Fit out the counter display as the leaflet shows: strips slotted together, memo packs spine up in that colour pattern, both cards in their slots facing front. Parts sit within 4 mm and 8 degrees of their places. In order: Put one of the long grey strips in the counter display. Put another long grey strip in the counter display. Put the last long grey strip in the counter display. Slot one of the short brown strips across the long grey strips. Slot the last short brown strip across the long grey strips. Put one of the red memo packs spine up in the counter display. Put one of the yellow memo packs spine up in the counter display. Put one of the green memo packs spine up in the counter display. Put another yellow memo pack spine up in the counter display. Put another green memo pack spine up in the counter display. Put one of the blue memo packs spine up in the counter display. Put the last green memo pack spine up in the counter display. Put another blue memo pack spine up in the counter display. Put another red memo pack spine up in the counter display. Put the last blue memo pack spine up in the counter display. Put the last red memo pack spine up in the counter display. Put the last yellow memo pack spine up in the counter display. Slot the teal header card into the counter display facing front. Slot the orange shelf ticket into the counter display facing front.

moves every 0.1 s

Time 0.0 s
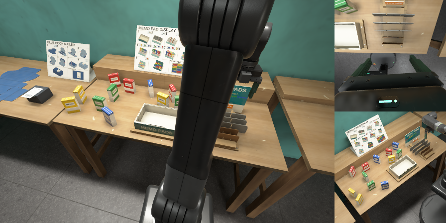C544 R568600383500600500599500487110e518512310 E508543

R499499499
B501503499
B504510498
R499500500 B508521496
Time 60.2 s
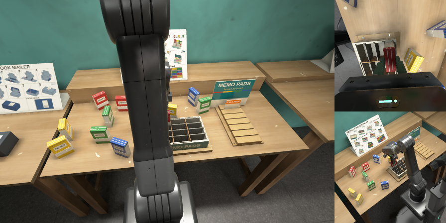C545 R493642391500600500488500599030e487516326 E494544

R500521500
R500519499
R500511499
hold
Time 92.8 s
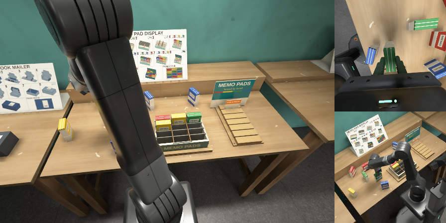C545 R442632376500600501493499600030e474514312 E494544

R549478503
R549478504501499499500
R548478504
R548481503501499500500
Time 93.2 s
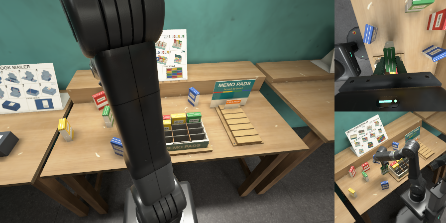C545 R463623378500600502491498600030e485511305 E494544

R547484504501499500500
R548490504
R549495504501499499500
R551499504
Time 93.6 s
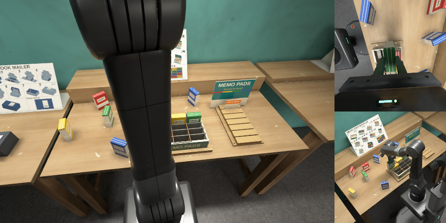C545 R481619380499600503490497599030e490510300 E494544

R552500504501499499500
R553500505
R552500505501499500500
R543500504
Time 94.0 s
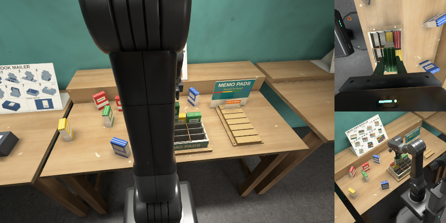C545 R506619382499600504489495599030e493510303 E494544

R533500503
R519500502
hold
hold
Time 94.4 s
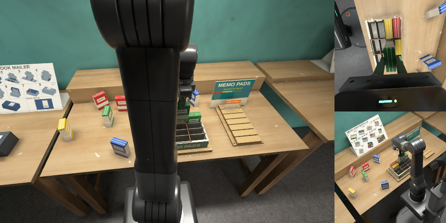C545 R515619383499600505488495599030e494510305 E494544

hold
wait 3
R499500500
hold
hold
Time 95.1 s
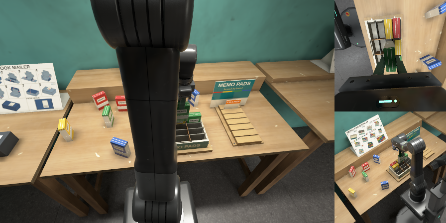C545 R514619383499600505488495599030e495510305 E494544

hold
R499511499
R499523499
R499527499
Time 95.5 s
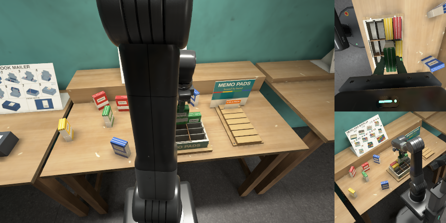C545 R514626383499600505488495599030e495511308 E494544

R500523499
R500518499
R500516499
R500517500
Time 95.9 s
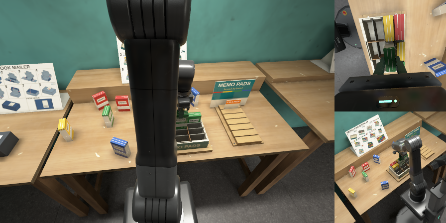C545 R514634383499600505488495599030e495512315 E494544

R500519500
R500520500
R499521500
R499521500
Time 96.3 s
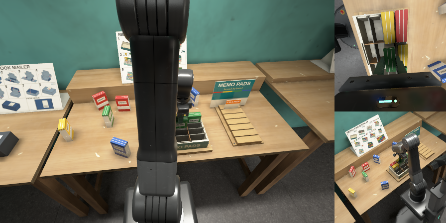C545 R514644383499600505488495599030e495515322 E494544

R500519499
R500511499
hold
hold
R500499499
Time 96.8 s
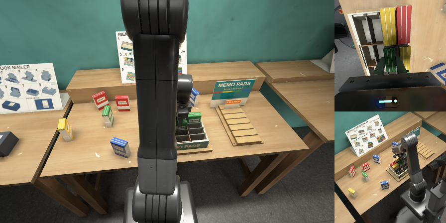C545 R514648383499600505488495599030e496516327 E494544

R500500499500500499510
hold
R499497499
R500485499
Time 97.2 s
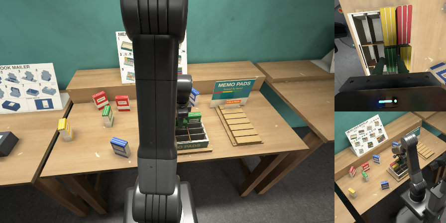C545 R514648383500600505488496599040e495516327 E494544

R498473499
R487471495500502500492
R474477490500505500514
R461490484499507500500
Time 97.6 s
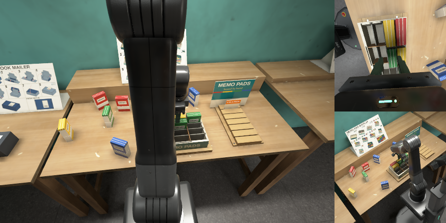C545 R509637381500600505492495600040e493513316 E494544

R453501481499509501500
R449507479499510501500
R448507479499510500500
R447507479499510500500
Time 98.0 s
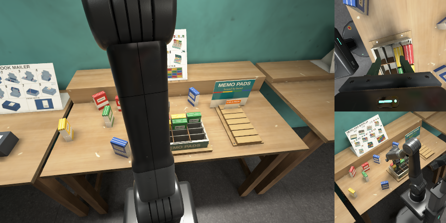C545 R488639373501600503506497600054e488511309 E494544

R447507479499510501500
R447508479499510502500
R447508479498510502500
R447507479498510501500
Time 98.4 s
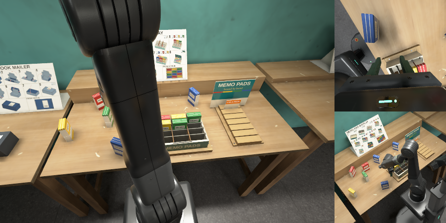C545 R465642364501600502521498598054e481511307 E494544

R449507480499510501500
R457506483499508501500
R468505487499506502500
R482503493499504501500
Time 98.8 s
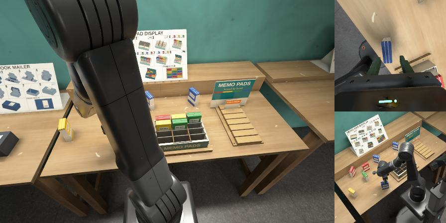C545 R448644357501600501531499595054e474512307 E494544

hold
R500500500500500501500
hold
hold
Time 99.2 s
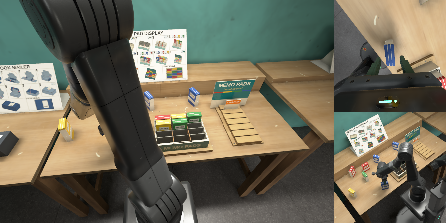C545 R445645356500600500533500594054e473513307 E494544

hold
hold
hold
R501499500
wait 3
R500507500
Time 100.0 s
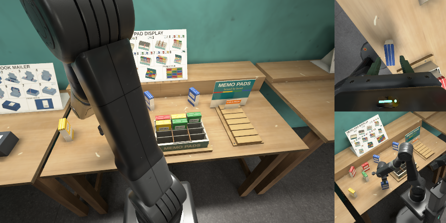C545 R445645356500600500533500594054e474513307 E494544

R500514500
R499517499
R499515499
R500509499
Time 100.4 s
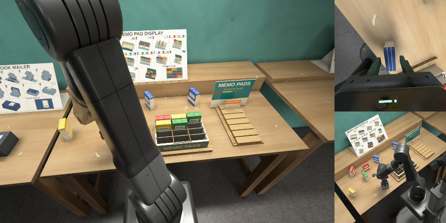C545 R445652356500600500533500594054e469515312 E494544

hold
hold
R501499500500500500471
hold
hold
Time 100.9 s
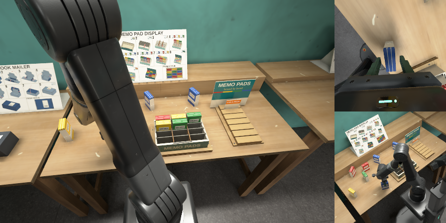C545 R445652356500600500533500594046e468515312 E494544

hold
hold
hold
R501498500500500500493
R502486500500500500504
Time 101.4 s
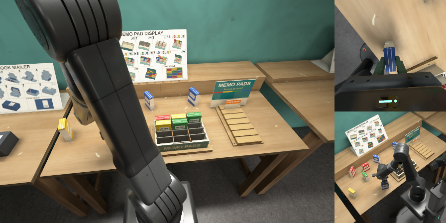C545 R445651356501600500533500594030e468515312 E494544

R506473501500499500500
R517467504500497500500
R528466509500496500500
R536466512501494500500
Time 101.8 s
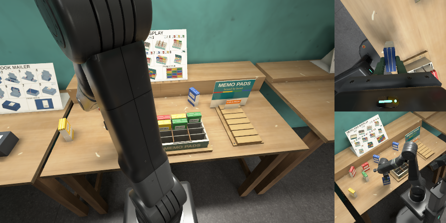C545 R453637359500600500529500596030e480511304 E494544

R541466513501493500500
R543466513501493499500
R542467513501493499500
R539472512501494499500
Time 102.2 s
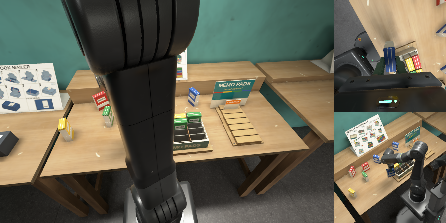C545 R471623364500600502519498598030e491509293 E494544

R537478512501494499500
R536486512501494499500
R537494512500495500500
R539498513500495500500
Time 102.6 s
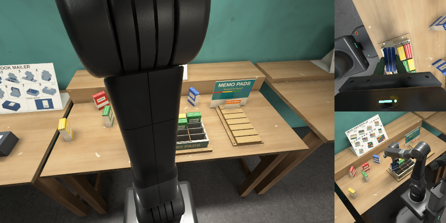C545 R487618369499600502511498599030e493509291 E494544

R542500514501494499500
R547500515501494499500
R551499516501493499500
R552500517501493499500
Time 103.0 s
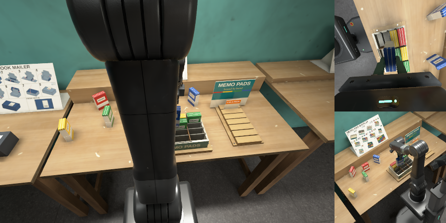C545 R507618376500600503501497600030e493509296 E494544

R551500517501493499500
R551501517501493500500
R550501516501493500500
R543501513501494499500
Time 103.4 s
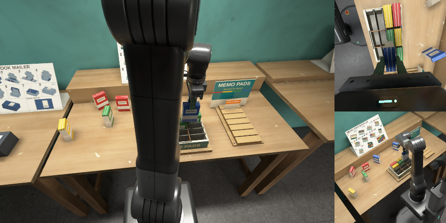C545 R528619383499600505491495599030e497511307 E494544

R533501510501496499500
R518501506500498499500
R506500502
hold
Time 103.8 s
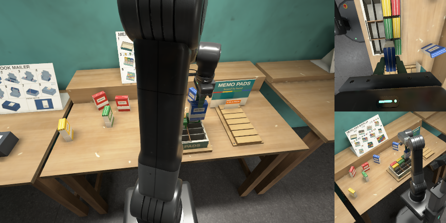C545 R535619385499600504488496599030e500512312 E494544

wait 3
R499499499
hold
R499499499
hold
hold
R500511499501500500500
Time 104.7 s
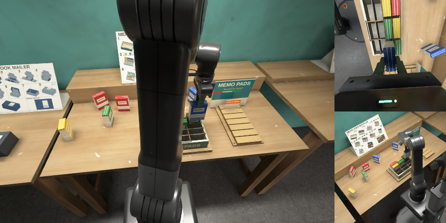C545 R534619385500600505488495599030e500512312 E494544

R500523499
R500527499
R499523499
R499518499501499500500
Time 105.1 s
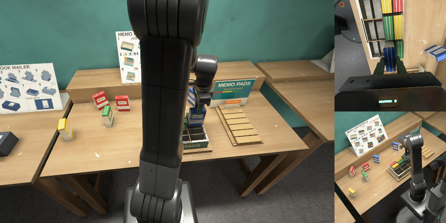C545 R534631385499600505488495599030e501513318 E494544

R499516499
R500516499
R500519499
R500521500
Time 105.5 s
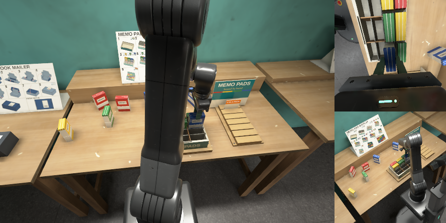C545 R535639385499600506487494599030e503515323 E494544

R499521500
R499520500
R499518499
R499511499
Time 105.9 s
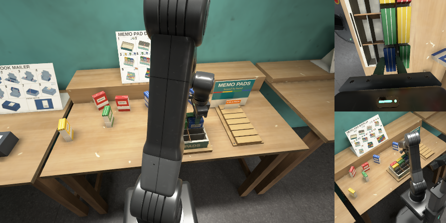C545 R534647385499600506487494599030e504518329 E494544

hold
hold
hold
hold
R500499500500500500510
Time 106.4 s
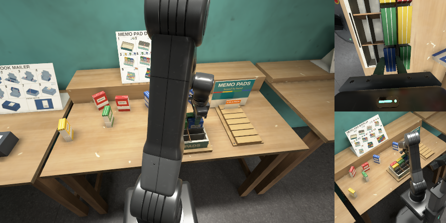C545 R534648385499600506487494599030e504518330 E494544

hold
R500497499
R500486500
R498475500
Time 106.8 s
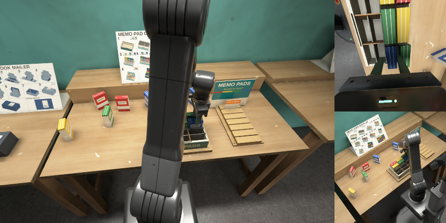C545 R535646385499600506487494599040e504518329 E494544

R488471501500496500492
R477475503500492500514
R465487505499487500500
R456498507499484500500
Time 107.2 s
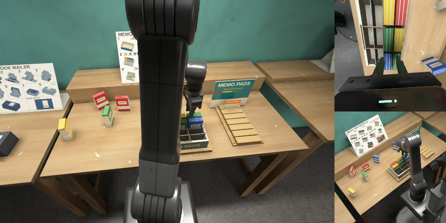C545 R523636387499600505473495596032e499514322 E494544

R451503508499482500500
R450504508500481500500
R450504508500481500500
R450504508499481500500
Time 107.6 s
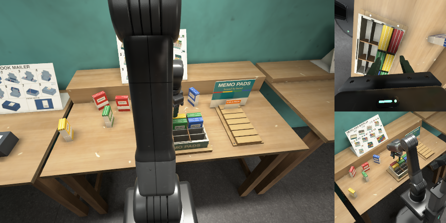C545 R502638391499600504448496585054e492515323 E494544

R450504508499482500500
R450505508500482500500
R450504508500481500500
R450504509499481501500
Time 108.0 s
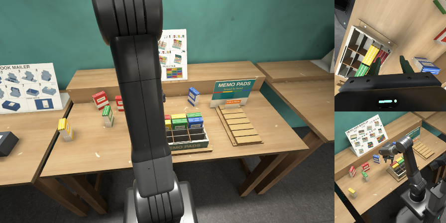C545 R480639394499600502426498567054e484516326 E494544

R450504509499481501500
R450504509500481500500
R451504508500482500500
R451504508500482500500
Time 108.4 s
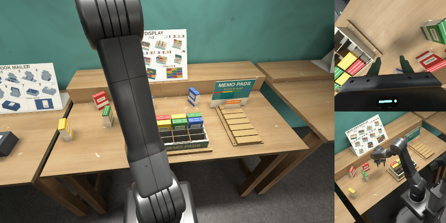C545 R459641398499600501411499545054e475520330 E494544

R451504508500481500500
R451504508500481500500
R451503508500482500500
R451503508500482500500
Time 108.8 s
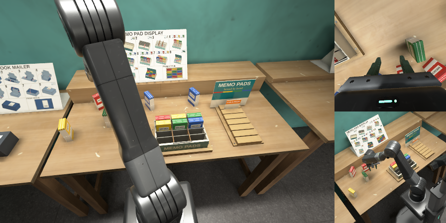C545 R438643402500600500402500518054e464524334 E494544

R451504508500481500500
R454504508500482500500
R461503506500485500500
R471501504500489500500
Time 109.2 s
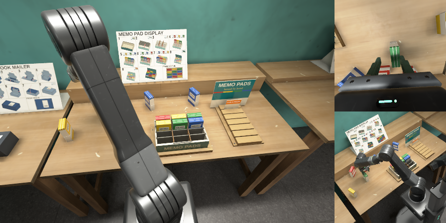C545 R419645405501600500400501494054e453531338 E494544

R485500502500494501500
hold
hold
hold
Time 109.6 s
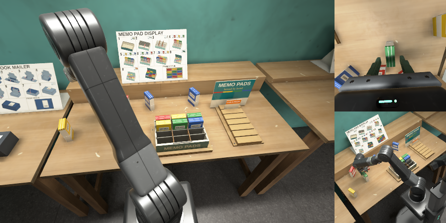C545 R417645405500600500400500490054e451532339 E494544

hold
hold
hold
R502498499
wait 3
R501507500
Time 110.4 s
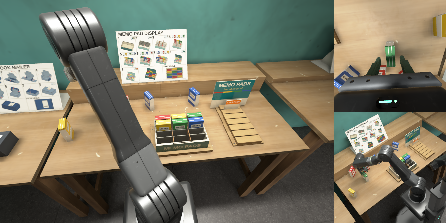C545 R417645405500600500400500490054e452532339 E494544

R501513501500501500500
R501516501
R500514501
R500509500
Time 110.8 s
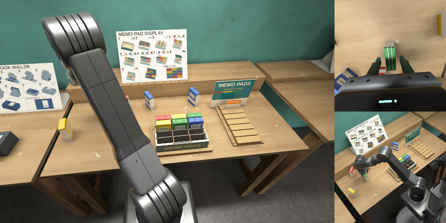C545 R417651406500600500400500491054e449535342 E494544

hold
hold
R501498499500500500471
hold
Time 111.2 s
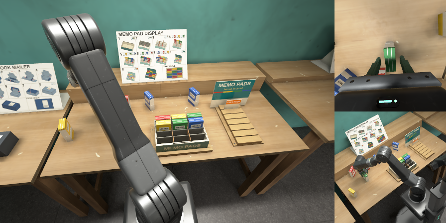C545 R416652406500600500400500491053e449535342 E494544

hold
hold
hold
hold
R502497499501501500493
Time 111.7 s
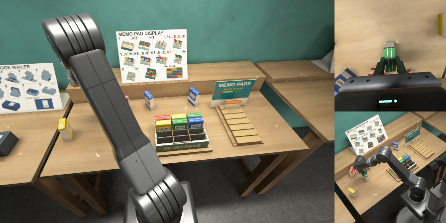C545 R416652406500600500400500492030e449535342 E494544

R503487498501501500504
R505476497500503500500
R514473494500508501500
R523476490500512501500
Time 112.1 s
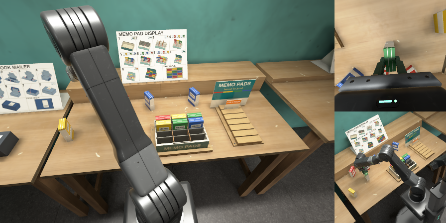C545 R421643404500600500400500500030e453531338 E494544

R529480486500515501500
R531483485500517500500
R533484485500518500500
R533484485500518500500
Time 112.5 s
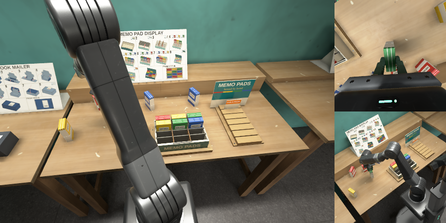C545 R434636398499600501403499525030e463523331 E494544

R532484484500518500500
R532484484500518500500
R533484485500518501500
R533484485500518501500
